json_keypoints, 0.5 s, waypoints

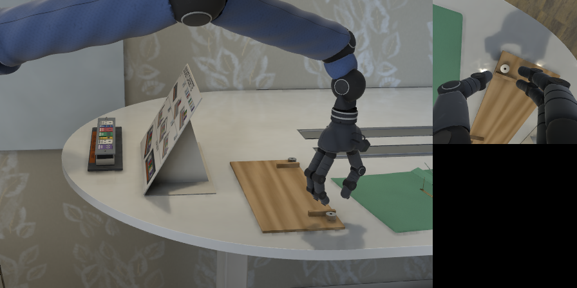R 894 -518 1128, -5 1 -100, -100 -5 5, 50, tips 0 -37 176, 15 36 178, -15 35 178. Base. Camera 27 -1664 1728, 41 85 -32, 90 -43 2
{"arm": {"points": [900.8, -518.8, 1248.2, 929.6, -516.2, 1126.5, 859.4, -519.7, 1130.2], "thumb": [0.0, -37.3, 176.4], "index": [15.2, 35.9, 177.9], "middle": [-15.2, 35.4, 177.9]}, "base": [0.0, 0.0, 0.000]}

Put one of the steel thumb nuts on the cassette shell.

{"arm": {"points": [898.8, -518.4, 1235.6, 928.8, -516.4, 1114.1, 858.1, -520.2, 1117.2], "thumb": [0.0, -36.8, 176.5], "index": [15.2, 35.5, 178.1], "middle": [-15.2, 35.6, 178.1]}, "base": [0.1, 0.0, 0.001]}
